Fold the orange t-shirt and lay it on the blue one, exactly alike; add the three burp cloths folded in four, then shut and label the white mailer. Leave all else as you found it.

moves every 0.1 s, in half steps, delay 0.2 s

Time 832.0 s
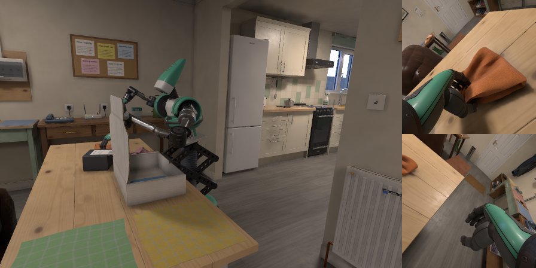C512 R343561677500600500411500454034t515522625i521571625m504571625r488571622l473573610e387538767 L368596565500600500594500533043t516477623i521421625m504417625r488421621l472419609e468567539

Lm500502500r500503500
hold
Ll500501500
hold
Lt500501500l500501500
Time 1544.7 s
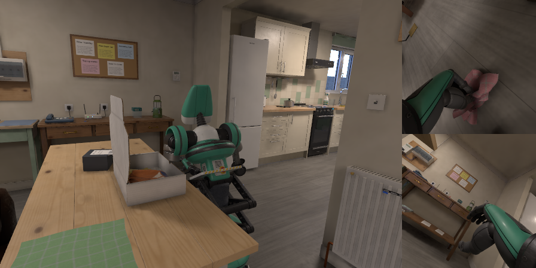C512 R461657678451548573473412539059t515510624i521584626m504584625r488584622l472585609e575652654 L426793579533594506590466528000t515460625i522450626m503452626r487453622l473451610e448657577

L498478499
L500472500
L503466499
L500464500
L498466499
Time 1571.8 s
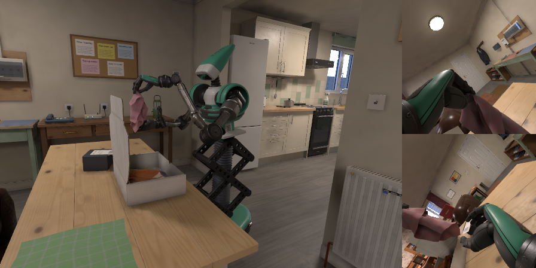C512 R410557576509495401400501491040t515520624i521574625m504575625r488576622l473578609e461574703 L412509545430571502571570498000t514459624i522450626m503452626r487453622l473451610e512559527

R492508486494488499500 L501500498500520500500
R492508486494490499500 L499498497500522500500
R492508486494488499500 L499498497500522500500
R492508486494488499500 L499500497500520500500
R491508488494488499500 L501500498500520500500
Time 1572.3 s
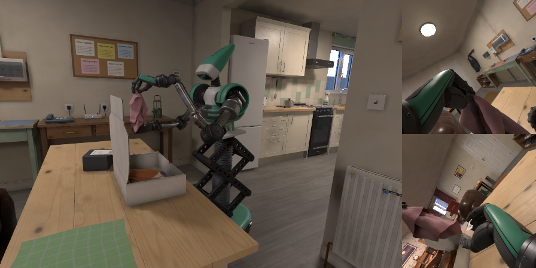C512 R408559572519489402402502481042t515518624i521575625m504575625r488576622l473578609e458574700 L412508545431571516569570485000t513459624i522450625m503452626r487453622l473451610e513557525

R492508486494488499500 L501500498500520500500
R492508486494490499500 L499498497500520500500
R492508486494490499500 L498498499500520500500
R493508489494490499500 L499500497500520500500
R493506489494490499500 L499500497500518500500
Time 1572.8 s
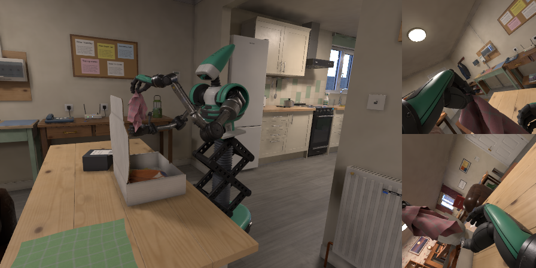C512 R406561568530482406405501470042t515518624i521575625m504575625r488576622l473578609e455574695 L412508545436571528565570472000t513458624i522451625m503451626r487453622l473451610e512555524

R493506489494490499500 L499498497500516500500
R495506490494490499500 L500500500500516500500
R495506490496492500500 L500500500500516500500
R495506490497494498500 L500500500500514500500
R496504491497494498500 L500498500500510500500
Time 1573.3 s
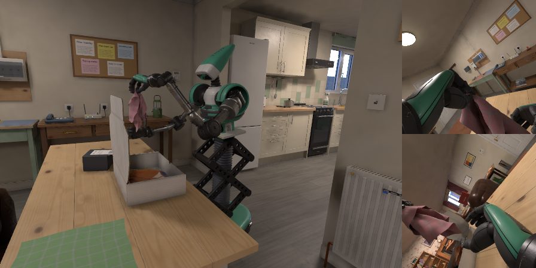C512 R405563565539476411408500460042t515518624i521575625m504575625r488576622l473578609e452573689 L412508545441571539559570461000t513458624i522451625m503451626r487453622l473451610e509553525

L500498500500506500500
hold
hold
hold
hold
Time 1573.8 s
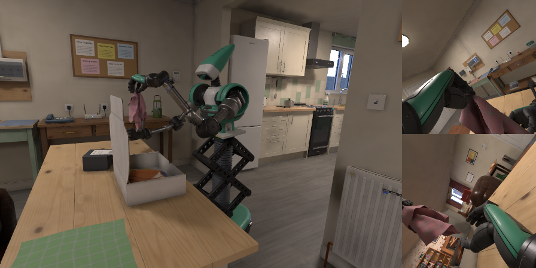C512 R404564564542474413410500456042t515518624i521575625m504575625r488576622l473578609e451573686 L412508545445571543556570456000t513458624i522451625m503451626r487453622l473451610e507551525

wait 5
R502498492
R506494483
R510492476
R514492473
R516492470
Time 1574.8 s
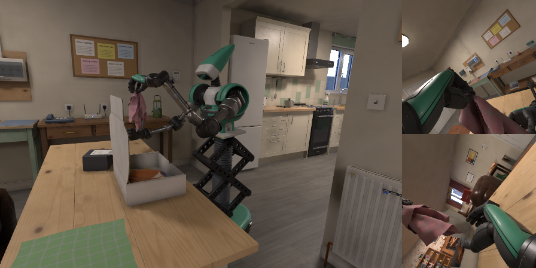C512 R405563561542474413410500456042t515518624i521575625m504575625r488576622l473578609e451573685 L412508545445571543556570456000t513458624i522451625m503451626r487453622l473451610e507551525

R514490469
R513490471
R512492472
R510492476500498500500
R510492480
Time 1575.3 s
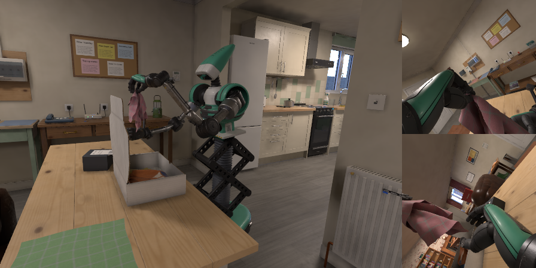C512 R408561553542474413410500456042t515518624i521575625m504575625r488576622l473578609e450574679 L412508545445571543556570456000t513458624i522451625m503451626r487453622l473451610e507551525

hold
R502498497
R500500500
hold
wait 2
Rt500505500i500495500m500495500r500495500l500494500
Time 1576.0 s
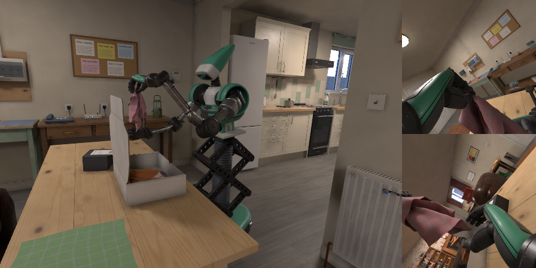C512 R410560549543474414410500456042t515518624i521575625m504575625r488576622l473578609e450573676 L412508545445571543556570456000t513458624i522451625m503451626r487453622l473451610e507551525

hold
Rt500505500i500495500m500495500r500495500l500494500
Rt500504500i500495500m500495500r500495500l500495500
Rt500504500i500495500m500495500r500495500l500495500
Rt500504500i500495500m500495500r500495500l500495500
Rt500504500i500495500m500495500r500495500l500495500
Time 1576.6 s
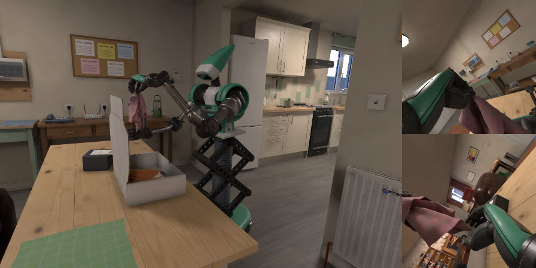C512 R410560549543474414410500456029t515524624i521569625m504568625r488569622l473570609e450573676 L412508545445571543556570456000t513458624i522451625m503451626r487453622l473451610e507551525

Rt500505500i500495500m500495500r500495500l500496500
Rt500505500i500495500m500495500r500495500l500496500
Rt500505500i500495500m500495500r500495500l500496500
Rt500505500i500495500m500495500r500495500l500496500
Rt500505500i500495500m500494500r500495500l500496500
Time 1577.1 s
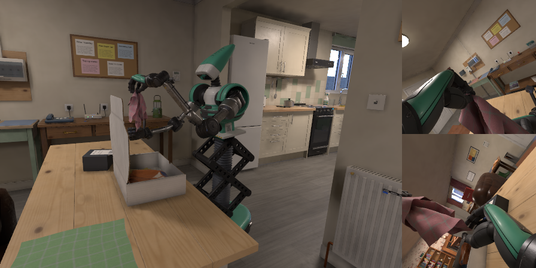C512 R410560549543474413410500456015t515531624i521561625m504561626r488561622l473563609e450573676 L412508545445571543556570456000t513458624i522451625m503451626r487453622l473451610e507551525

Rt500505500i500495500m500494500r500495500l500496500
Rt500505500i500495500m500494500r500495500l500496500
Rt500505500i500494500r500495500l500496500
Rt499505500i500494500m500494500r500495500l500496500
Rt499506499i500493498r500495500l500496500
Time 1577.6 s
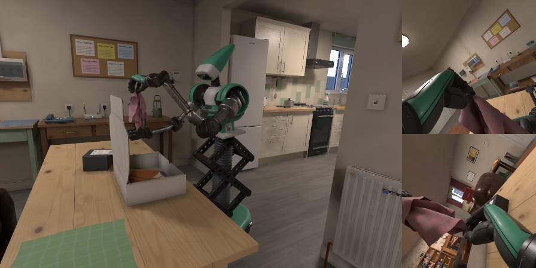C512 R410560549543474413410500456000t516538625i521554626m504552626r488554622l472557609e450573676 L412508545445571543556570456000t513458624i522451625m503451626r487453622l473451610e507551525

Rt500508499m500495499r500495500l500495500
Rt501518493i498489496m500495496l500495500
Rt503532486i497482493m501491494
Rt505542477i497476488m501487492
hold
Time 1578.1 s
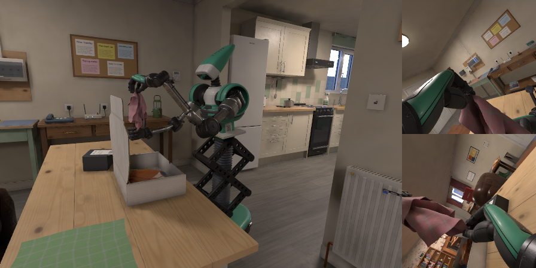C512 R410560549543474413410500456000t515538626i521552626m504550626r488547622l472550609e450573676 L412508545445571543556570456000t513458624i522451625m503451626r487453622l473451610e507551525

Rm500487493
hold
hold
hold
hold
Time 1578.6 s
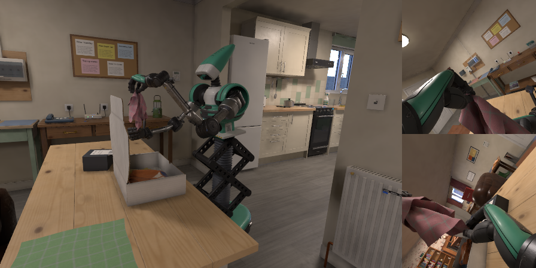C512 R410560549543474413410500456000t515538625i521552626m505552627r488547622l472549609e450573676 L412508545445571543556570456000t513458624i522451625m503451626r487453622l473451610e507551525

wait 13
R498496508503502507500 L502500497
R493492515507506511500 L504500493502498501500
R491490518509506512500 L507502492502496501500
R493490519509506512500 L507502492
R493490519508506514500 L505500491501496503500
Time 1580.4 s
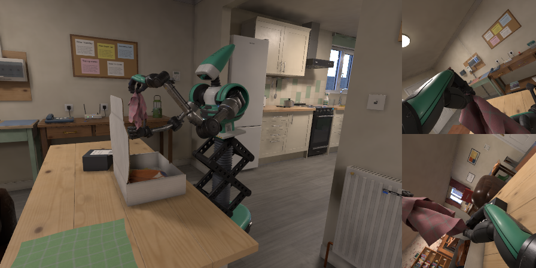C512 R409559551542479412409497458000t515538625i521552626m505552627r488547622l472549609e449573678 L413509544444571543556571457000t513458624i522451625m503451626r487453622l473451610e507551525

R490490520508506514500 L505502491
R490488520510506515500 L507504492502496501500
R490486520510506515500 L507504492
R491484523511506516500 L507504492501496503500
R491484523510508518500 L508506491501496503500
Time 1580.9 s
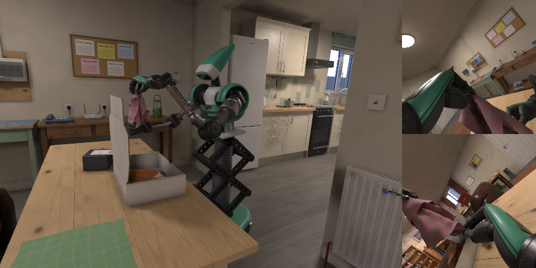C512 R406557557538493408408488463000t515538625i521551626m505552627r488547622l472549609e446569685 L414510542442570542557572460000t513458624i522451625m503451626r487453622l473451610e510554525

R492482521510508518500 L506506490501496503500
R493482519512508519500 L506506490501496503500
R490480520512508519500 L507508492502496501500
R490480520512508519500 L507508492502496501500
R493480519514508520500 L507508492501494503500
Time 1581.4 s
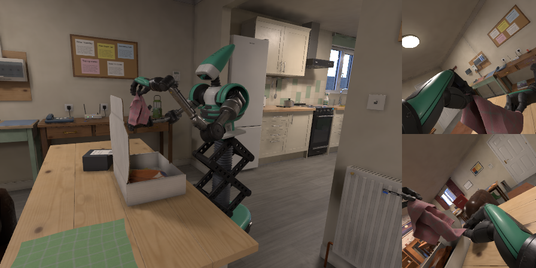C512 R404553562531509405408477468000t515538625i521551626m505552627r488547622l472549609e442562693 L416511539438568540557573463000t513458624i522451625m503451626r487453622l473451610e512556525

R494478517514508520500 L507510492
R494476517514510520500 L507510492501496503500
R495474516513510522500 L505510491501494503500
R495474516513508522500 L507512492501494503500
R495472516515508521500 L506514494502496501500
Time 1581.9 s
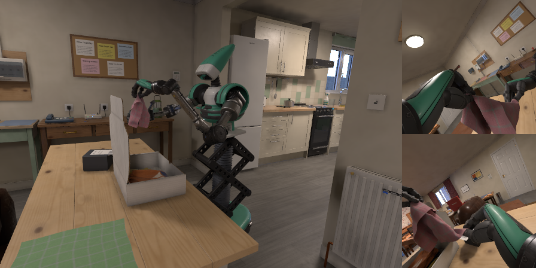C512 R401548567519526405411463472000t515538625i521551626m505552627r488547622l472549609e437550700 L417514536435566538557575466000t513458624i522451625m503451626r487453622l473451610e516560525

R495470516515510521500 L506516494502496501500
R496468514514510523500 L507518492501494503500
R496468514514508523500 L507518492501494503500
R496466514513508522500e493454512 L507518492501494503500
R497466512514510520500 L506520494501494503500
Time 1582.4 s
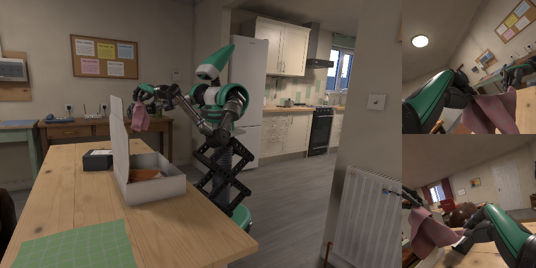C512 R400541571504541409418449474000t515538625i521551626m505552627r488547622l472549609e434538704 L419518534432565535557576470000t513458624i522451625m503451626r487453622l473451610e520564526

R499466509515510521500 L505520496502496501500
R500466507514508523500 L504520498502496501500
R501466505513508522500 L504518498501494503500
R502468504514510520500 L503518499501494503500
R503468499514510520500 L502518501501496503500
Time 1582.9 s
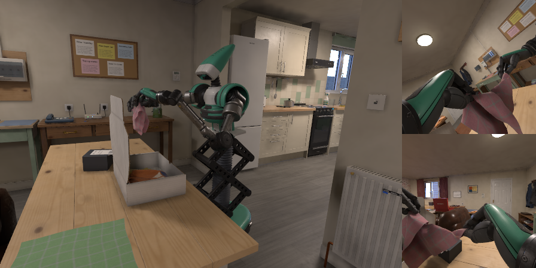C512 R399532574487552415427437473000t515538625i521551626m505552627r488547622l472549609e432527706 L420524533429563532557578474000t513458624i522451625m503451626r487453622l473451610e525568528

R504470498514508520500 L502516501502496504500
R504472498514508520500 L501516503503496502500
R504472498512508519500 L501516503502496501500
R505472496512508519500e493474484 L501516503501494503500
R505472496512508519500 L501516503
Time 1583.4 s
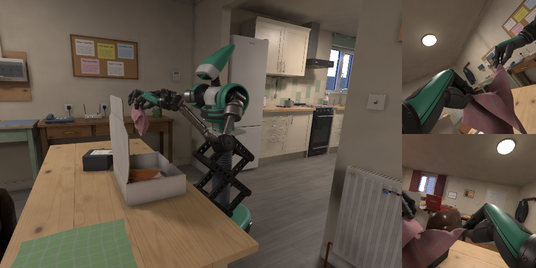C512 R399524575470558424437428470000t515538625i521551626m505551627r488547622l472549609e430521704 L420529533426561530556580477000t513458624i522451625m503451626r487453622l473451610e528572531

R506472494510508518500 L501514503501496503500
R504474493511508516500 L500514504501496503500
R504476493510506515500 L500514504502496501500
R506476494510506515500 L500514504500496500500
R506476494510506515500 L500512504501496503500
